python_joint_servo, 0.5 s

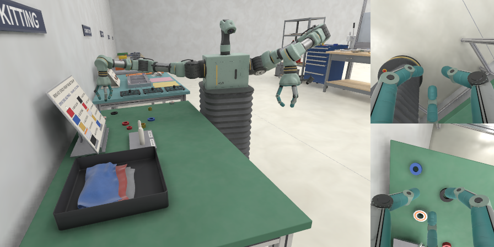R joints 85 122 -75 62 -136 118 -4, -15 -820 110, -1 -10 -99, 10 99 -10, 51, tips 0 -34 146, 29 17 147, -29 17 147. L joints 131 42 -127 116 -98 79 42, 468 220 140, 17 0 -99, 99 0 17, 38, tips 0 27 146, 23 -13 146, -23 -13 146. Torso joints 310. Base. Camera 1505 -348 481, -93 4 -37, 6 100 -5
right.servo_j([1.488, 2.127, -1.310, 1.081, -2.371, 2.055, -0.070])
right.gripper.move(0.051)
right.move_thumb(0.000, -0.034, 0.146)
right.move_index(0.029, 0.017, 0.147)
right.move_middle(-0.029, 0.017, 0.147)
left.servo_j([2.285, 0.726, -2.222, 2.030, -1.705, 1.381, 0.726])
left.gripper.move(0.038)
left.move_thumb(0.000, 0.027, 0.146)
left.move_index(0.023, -0.013, 0.146)
left.move_middle(-0.023, -0.013, 0.146)
torso.move(0.310)
base.move(0.000, 0.000, 0.000)

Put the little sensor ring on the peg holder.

right.servo_j([1.543, 2.003, -1.381, 0.765, -2.350, 1.902, -0.178])
right.move_thumb(0.000, -0.033, 0.146)
left.gripper.move(0.037)
left.move_thumb(0.000, 0.028, 0.146)
left.move_middle(-0.024, -0.013, 0.146)
